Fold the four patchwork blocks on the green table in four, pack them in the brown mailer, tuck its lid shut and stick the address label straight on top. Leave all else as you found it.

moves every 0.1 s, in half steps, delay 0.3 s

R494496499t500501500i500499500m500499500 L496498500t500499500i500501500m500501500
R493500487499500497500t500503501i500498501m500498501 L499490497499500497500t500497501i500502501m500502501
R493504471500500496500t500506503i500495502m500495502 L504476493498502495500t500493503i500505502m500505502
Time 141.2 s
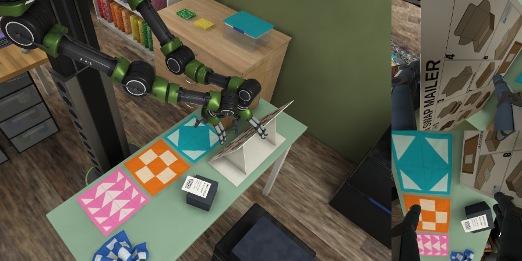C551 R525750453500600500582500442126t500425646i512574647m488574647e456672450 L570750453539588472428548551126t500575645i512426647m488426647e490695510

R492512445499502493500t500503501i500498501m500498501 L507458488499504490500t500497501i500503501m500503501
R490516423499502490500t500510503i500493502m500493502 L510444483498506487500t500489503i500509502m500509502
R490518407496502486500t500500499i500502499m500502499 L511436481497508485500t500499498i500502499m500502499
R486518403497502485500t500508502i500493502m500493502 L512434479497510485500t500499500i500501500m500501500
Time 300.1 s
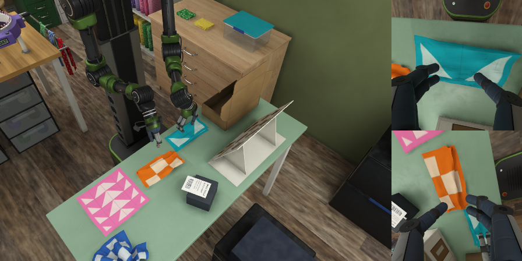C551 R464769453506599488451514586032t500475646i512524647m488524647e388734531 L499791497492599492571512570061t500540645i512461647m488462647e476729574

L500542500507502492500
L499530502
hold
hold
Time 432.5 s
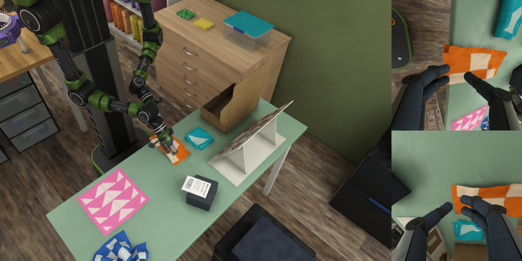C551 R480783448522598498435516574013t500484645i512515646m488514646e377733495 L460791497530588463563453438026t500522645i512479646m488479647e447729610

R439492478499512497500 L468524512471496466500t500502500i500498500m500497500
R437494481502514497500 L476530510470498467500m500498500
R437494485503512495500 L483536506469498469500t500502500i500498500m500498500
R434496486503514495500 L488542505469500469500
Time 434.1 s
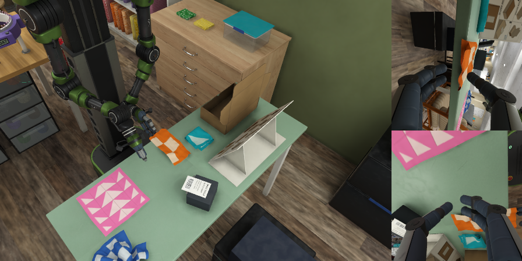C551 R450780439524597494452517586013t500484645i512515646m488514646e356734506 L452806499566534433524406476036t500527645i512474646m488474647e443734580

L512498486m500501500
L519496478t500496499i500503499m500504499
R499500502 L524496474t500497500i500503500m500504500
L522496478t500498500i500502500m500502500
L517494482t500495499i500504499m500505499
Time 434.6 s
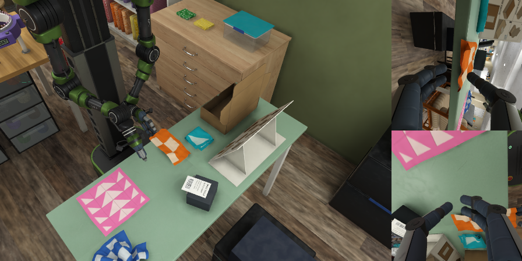C551 R450780439524597494452517586013t500484645i512515646m488514646e356734506 L453806498566534433524406476036t500527645i512474646m488474647e443734580

L511494488t500496500i500504500m500504500
Li500502500m500503500
L504498497i500501501
Lt500498500i500501500m500502500
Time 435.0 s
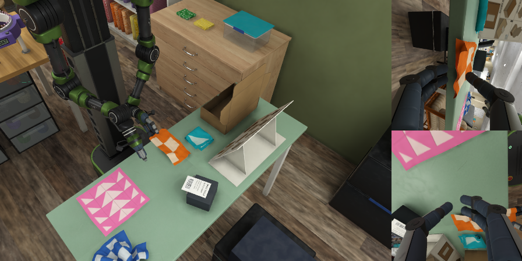C551 R450780439524597494452517586013t500484645i512515646m488514646e356734506 L457806495567534434524406476029t500524645i512477646m488478646e442734580

Lt500493498i500506499m500506498
Lt500499500i500501500m500501500
Lt500496499i500503499m500503499
Lt500502501i500499501m500499501
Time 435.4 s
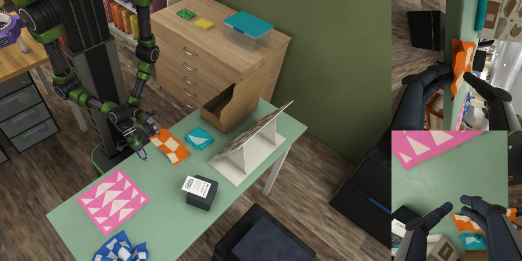C551 R450780439524597494452517586013t500484645i512515646m488514646e356734506 L458805494567534433524406476023t500520645i512480646m488481646e443734580

Lt500497499i500503499m500503499
Lt500501501i500501501m500500501
Lt500498500i500502500m500502500
Lt500500501i500501501m500501501
Li500501500m500501500
L498500503t500496499i500504499m500504499
Lt500501500i500501500m500500501
L495502504t500497499i500503499m500503499
Lt500499501i500502501m500502501
Lt500497501i500504501m500505500
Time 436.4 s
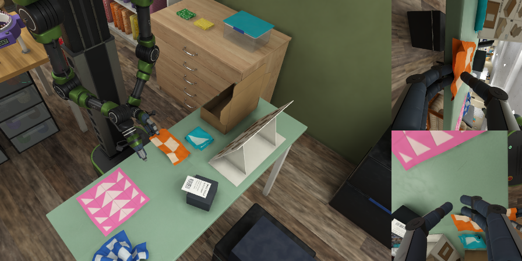C551 R450780439524597494452517586013t500484645i512515646m488514646e356734506 L458805494567534433524406476011t500514645i512486646m488487646e443734580

Lt500497501
Lt500496500i500505500m500505500
Lt500495500i500506500m500505500
Lt500495500i500506500m500505500
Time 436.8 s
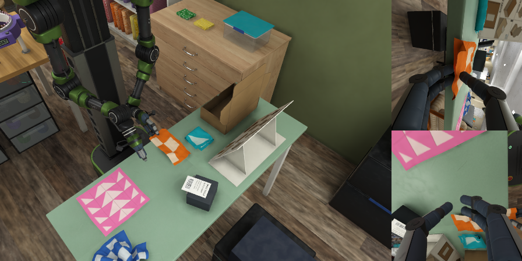C551 R450780439524597494452517586013t500484645i512515646m488514646e356734506 L457806494566534433524406476007t500513645i512488647m488490647e442734580

Lt500495500i500506500m500505500
Lt500494500i500507500m500506500
Lt500496498i500504498m500504498
Lt500490496i500509496m500509496
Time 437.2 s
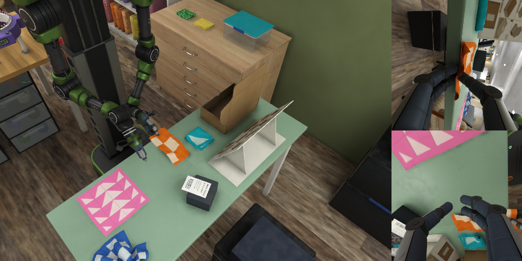C551 R450780439524597494452517586013t500484645i512515646m488514646e356734506 L457806494566534433524406476000t500509646i512494647m488494647e442734579

Lt500485493i500513494m500513494
Lt500483492i500513494m500514494
hold
hold
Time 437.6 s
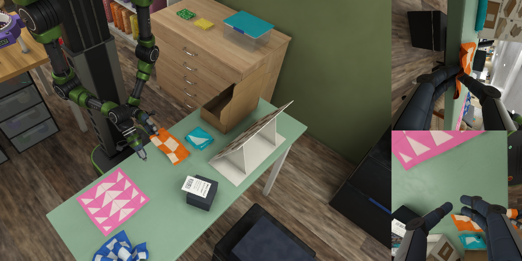C551 R450780439524597494452517586013t500484645i512515646m488514646e356734506 L457805494567534433524406476000t500508646i512496647m488495648e442734580

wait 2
L504490497506500506500
L505478496512500511500
L508464493519500520500
L513452489525500525500
L517444482527500529500
L520442481531500531500
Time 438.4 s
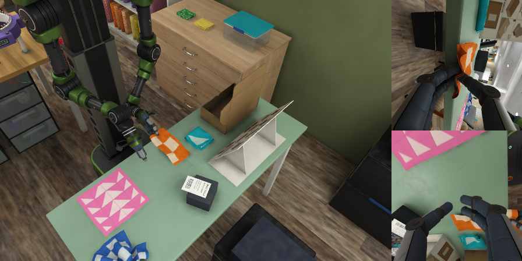C551 R449780439524597494452517586013t500484645i512515646m488514646e356734506 L457804494565539435527408472000t500507646i512496647m488495648e444734583

L518442480531500531500
L522442478531500531500
L524446474531502531500
L527450472531502531500
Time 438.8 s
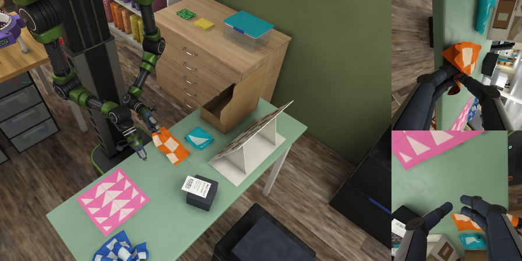C551 R450780439524597494452517586013t500484645i512515646m488514646e356734506 L460797491558559443541419459000t500507646i512496647m488495648e450732595

L528456470531502531500
L530462466531500531500
L530470466531500531500
L531476465531500531500
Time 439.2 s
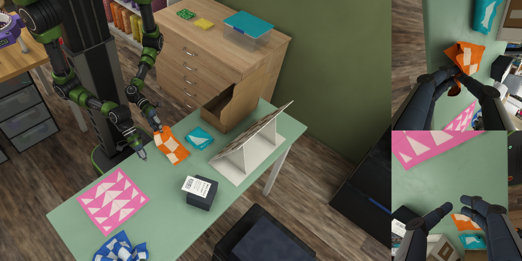C551 R450780439524597494452517586013t500484645i512515646m488514646e356734506 L464789488546577455554436445000t500507646i512496647m488495648e448731602

L531480465531502531500
L531482465531502531500
L534484464531502531500
L535486462533502532500
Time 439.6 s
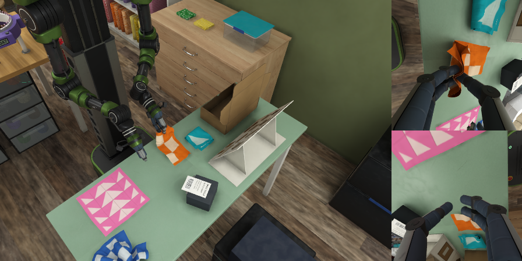C551 R450780439524597494452517586013t500484645i512515646m488514646e356734506 L469785482531590470564457436000t500507646i512496647m488495648e443732597

L538490461533500532500
L540494458533500532500
L543502455533500532500
L546512450533502532500
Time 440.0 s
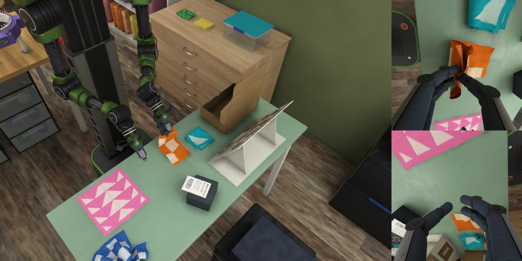C551 R450780439524597494452517586013t500484645i512515646m488514646e356734506 L474783477515598486569480431000t500507646i512496647m488495648e441734584

L551522446533502532500
L554530445531500531500
L554540445531500531500
L552546449529500530500
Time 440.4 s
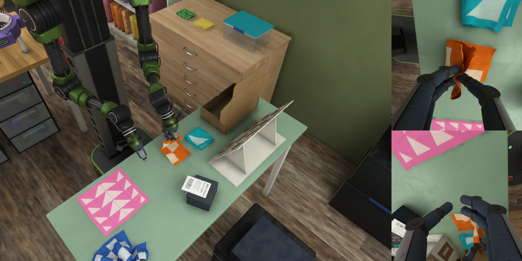C551 R450780439524597494452517586013t500484645i512515646m488514646e356734506 L480784470497600504570505429000t500507646i512496647m488495648e445733566

L546552455527500526500
L537552463521500523500
L525548475518500517500
L517542486514498512500
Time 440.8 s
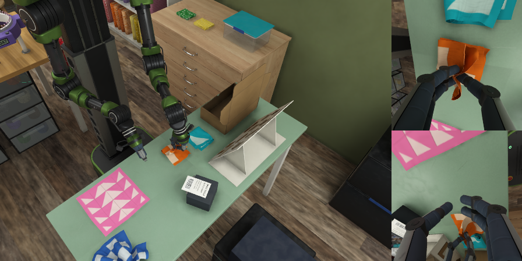C551 R450780439524597494452517586013t500484645i512515646m488514646e356734506 L489791461480596521567529432000t500507646i512496647m488495648e455727544

L508528493
L503514499503500504500
hold
hold
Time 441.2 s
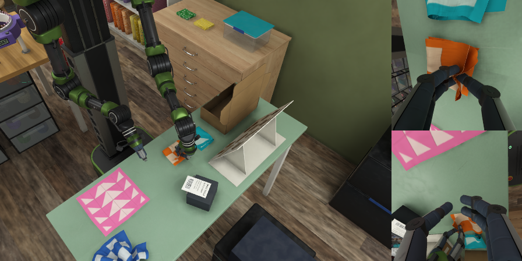C551 R450780439524597494452517586013t500484645i512515646m488514646e356734506 L493799457471590531564543436000t500507646i512496647m488495648e464716528

hold
L499500502
hold
hold
hold
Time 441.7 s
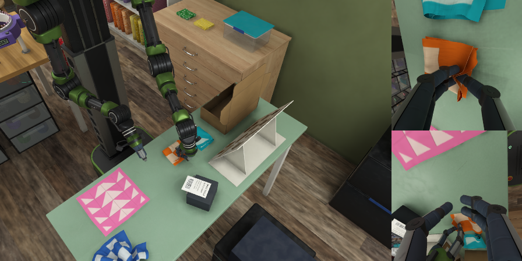C551 R449780439524597494452517586013t500484645i512515646m488514646e356734506 L493800457470590531563544436000t500507646i512496647m488495648e466714525

L499498502498500499500t500485493m500513494
L499498502497500496500t500490495i500507496m500508496
L499498502496500495500t500501498i500497499m500498498
L502498501494500494500t500501499
L504496497490500490500t500510500i500488500m500489499
L507496495485500485500t500506500i500493500m500493500
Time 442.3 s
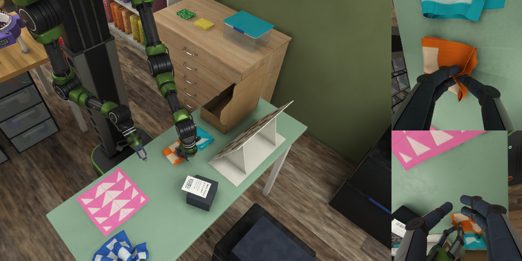C551 R450780439524597494452517586013t500484645i512515646m488514646e356734506 L493800457470590531563543436000t500507646i512496647m488495648e465714526

L515498485482500483500t500509500i500491500m500491500
L524496477479500479500t500503500i500496500m500496500
L527488472478500478500t500502500
L525480475474498476500
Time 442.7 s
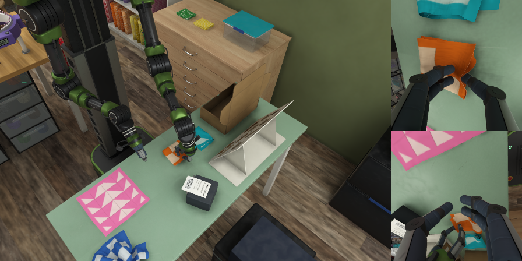C551 R450780439524597494452517586013t500484645i512515646m488514646e356734506 L494800456476594526566535433009t500514645i512488646m488488646e463717529

L515468490474498481500
L501458507474494485500
L485444526471492486500t500497499i500503499m500502499
L472436542466490488500t500499500i500501500m500501500
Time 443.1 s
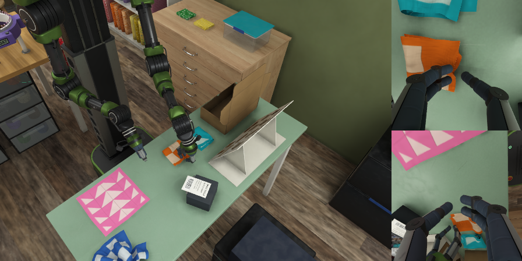C551 R450780439524597494452517586013t500484645i512515646m488514646e356734506 L498798451487598514569519430015t500516645i512484646m488485646e461720533

L461434554463488488500t500497499i500502499m500502500
L453440563462486490500t500494498i500505499m500505499
R499498502 L443448569466484495500t500501501i500499501m500499501
L437458572470484500500i500499501m500499501
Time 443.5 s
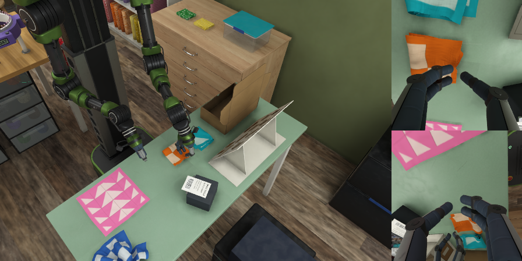C551 R450780439524597494452517586013t500484645i512515646m488514646e356734506 L497790454495600497573502432012t500515645i512486646m488485646e455727546

L438470566477486503500
L446480555484490505500i500499500
L466490536491494504500
hold
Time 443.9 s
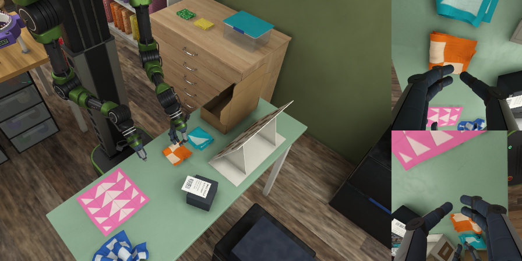C551 R449780439524597494452517586013t500484645i512515646m488514646e356734506 L488782464499598478578487439011t500515645i512486647m488486647e447733566

L493498508
hold
hold
hold
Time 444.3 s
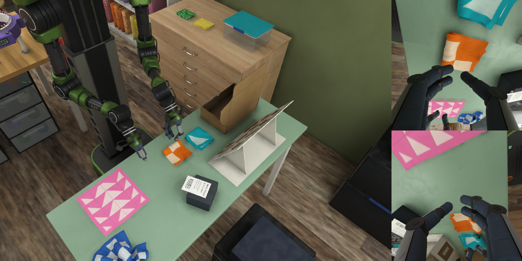C551 R449780439524597494452517586013t500484645i512515646m488514646e356734506 L483780470498596473581485443013t500516646i512486646m488486647e443734577

B500498500
B500490500
B500479501
B501467501
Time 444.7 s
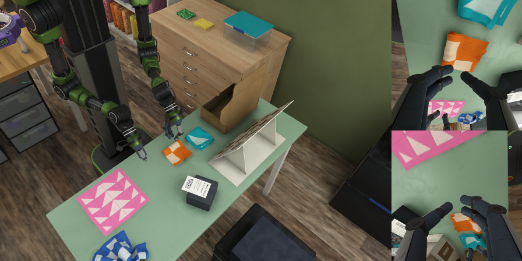C551 R450780439524597494452517586013t500484645i512515646m488514646e356734506 L483780470498596473581486443013t500516646i512486646m488486647e443734577

B501458501
B501449501
B501443502
B501438502
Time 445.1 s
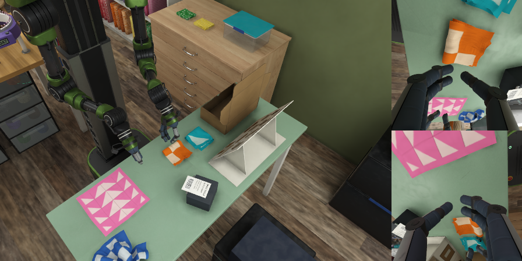C551 R443780432523597493451518586013t500484645i512515646m488514646e351734500 L477780463497596472581486443013t500516646i512486646m488486647e437734571

B501435502
B501434502
B501436502
B501439502
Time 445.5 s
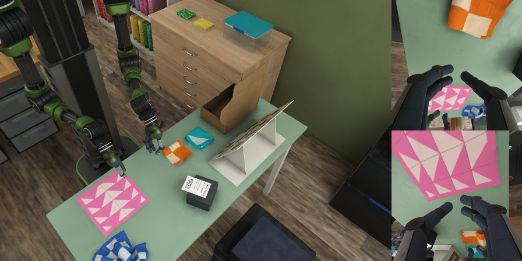C551 R426780414524597494451517585013t500484645i512515646m488514646e335734483 L459780446498596473581486443013t500516646i512486646m488486647e421734555

B501444502
B501451502
B500460501
B500470501
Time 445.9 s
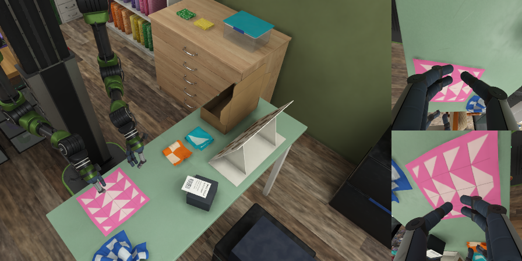C551 R408780395524597494450517585013t500484645i512515646m488514646e316734464 L441780426498596473581486444013t500516646i512486646m488486647e402734536

B500480501
hold
hold
hold
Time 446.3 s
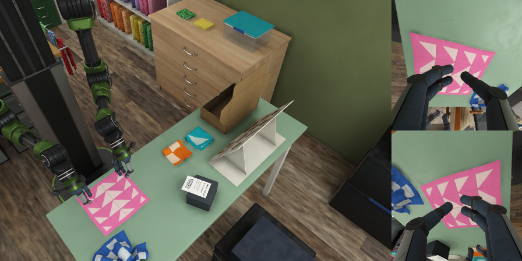C551 R398780384524597495450517585013t500484645i512515646m488514646e304734451 L430780415498596473582486444013t500516646i512486646m488486647e389734523

hold
hold
hold
hold
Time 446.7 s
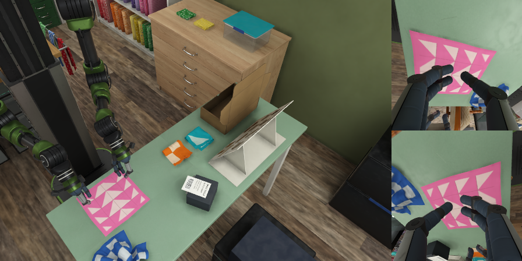C551 R398780384524597494450517585013t500484645i512515646m488514646e303734449 L430780416498596473582486444013t500516646i512486646m488486647e388734522

hold
hold
hold
R491520525504498497500 L476520514
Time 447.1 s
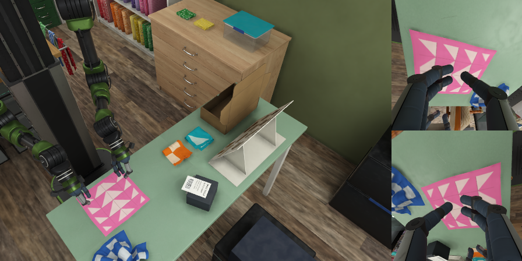C551 R397780383524597494450517585013t500484645i512515646m488514646e303734449 L430780415498596473582486444013t500516646i512486646m488486647e388734522

R479544546506494497500 L454544525500502500500
R472568558510492494500 L443566532
R473578556510492494500 L447578534499504502500
R480586544507494495500 L459586528
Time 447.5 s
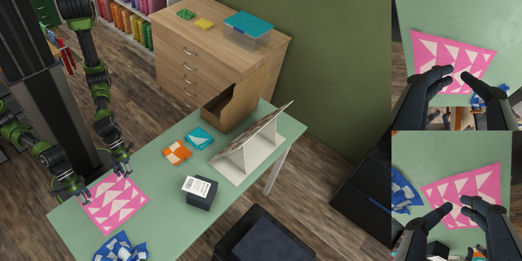C551 R397781385524597495450517585013t500484645i512515646m488514646e303734449 L429781416498596473582486444013t500516646i512486646m488486647e388734522

R486588533 L470588520
R493566521 L483566514
L491538509
hold
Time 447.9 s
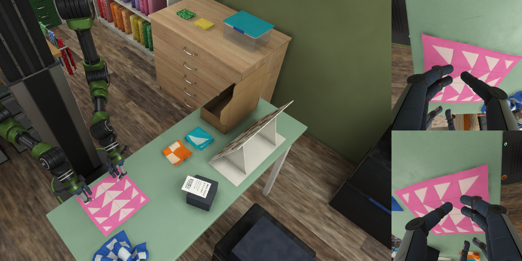C551 R393794393527596501447514583013t500484645i512515646m488514646e296733453 L421794420497596472581486443013t500516646i512486646m488486647e386734528

hold
hold
hold
hold
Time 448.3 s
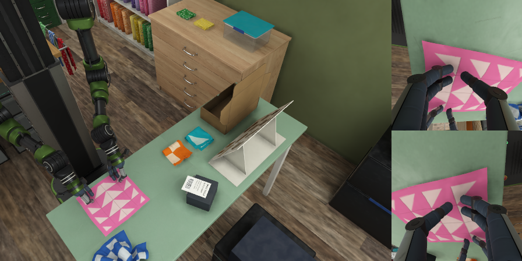C551 R393800395527596502446514583013t500484645i512515646m488514646e296733453 L419801422497596472581486443013t500516646i512486646m488486647e386734529

L500498500
R500500500 L501498498
L501498498
hold
R500498500
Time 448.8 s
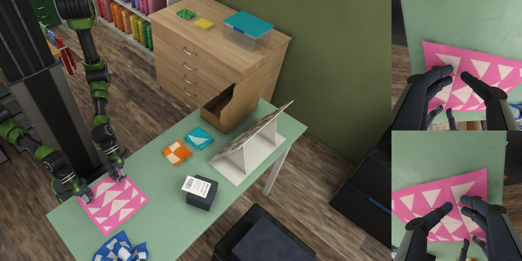C551 R393800395527596501446514583013t500484645i512515646m488514646e296733453 L419801422497596472581486443013t500516646i512486646m488486647e386734529

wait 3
R499500502 L499500502
R499504502 L499504502
R497506501 L499506502
R497508501 L499506502
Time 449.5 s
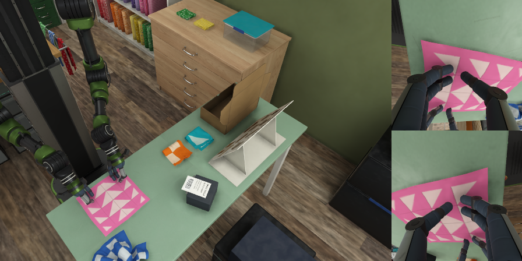C551 R393801395527596501446514583013t500484645i512515646m488514646e296733453 L419800421497596472581486443013t500516646i512486646m488486647e386734529

hold
Ri500500501
R496504503 L498504503i500500501
R492504507 L493504508
